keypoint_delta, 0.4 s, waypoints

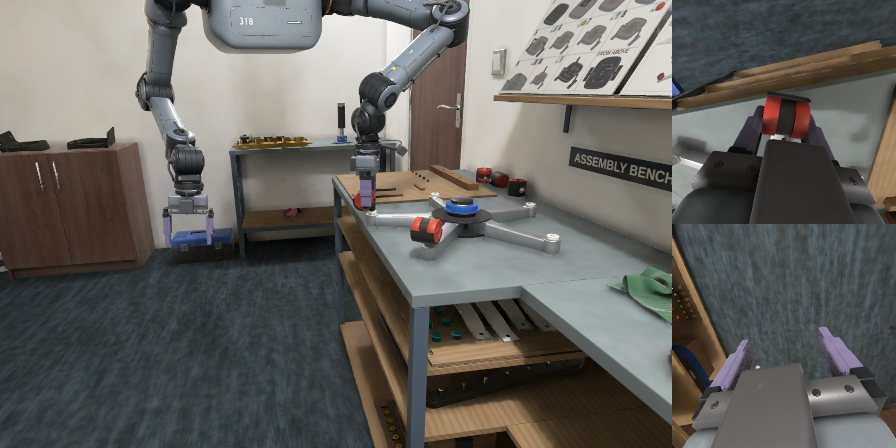R -404 374 1082, -9 99 -8, -97 -10 -20, 94. L 79 291 1134, 0 100 1, 24 0 97, 53. Base. Camera 363, -1 30 95, 100 3 0

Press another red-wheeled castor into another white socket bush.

R500500500 L500498500504500510499500488 B500500500
